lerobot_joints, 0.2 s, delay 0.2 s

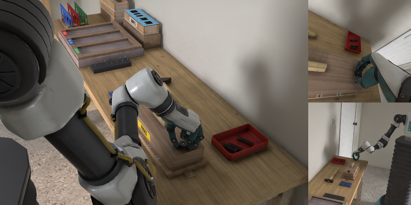R joints 6 22 87 -16 -94 89, 385 -477 882, 0 0 -100, -5 -100 0, 22, tips 14 28 124, 24 65 125, 6 65 126, -10 43 56, -22 42 51. Torso joints 462. Base. Camera -341 -302 1504, 83 -10 -55, -12 -99 1
{"j1.pos": 6.4, "j2.pos": 21.6, "j3.pos": 86.8, "j4.pos": -15.7, "j5.pos": -93.8, "j6.pos": 89.4, "grip.pos": 23, "thumb_x.pos": 13.6, "thumb_y.pos": 27.8, "thumb_z.pos": 124.0, "index_x.pos": 24.0, "index_y.pos": 65.0, "index_z.pos": 125.1, "middle_x.pos": 5.7, "middle_y.pos": 65.4, "middle_z.pos": 125.5, "ring_x.pos": -10.4, "ring_y.pos": 43.2, "ring_z.pos": 55.7, "little_x.pos": -22.0, "little_y.pos": 41.7, "little_z.pos": 50.6, "t1.pos": 461.9, "forward.pos": 0.0, "left.pos": 0.0, "turn_left.pos": 0.0}

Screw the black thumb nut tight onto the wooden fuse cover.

{"j1.pos": -9.3, "j2.pos": 34.0, "j3.pos": 99.7, "j4.pos": 2.0, "j5.pos": -67.9, "j6.pos": 59.7, "grip.pos": 32, "thumb_x.pos": 14.5, "thumb_y.pos": 24.1, "thumb_z.pos": 124.1, "index_x.pos": 24.1, "index_y.pos": 68.9, "index_z.pos": 125.2, "middle_x.pos": 6.1, "middle_y.pos": 70.2, "middle_z.pos": 125.0, "ring_x.pos": -10.3, "ring_y.pos": 41.0, "ring_z.pos": 63.0, "little_x.pos": -21.3, "little_y.pos": 38.8, "little_z.pos": 57.4, "t1.pos": 461.9, "forward.pos": 0.1, "left.pos": 0.0, "turn_left.pos": 0.0}
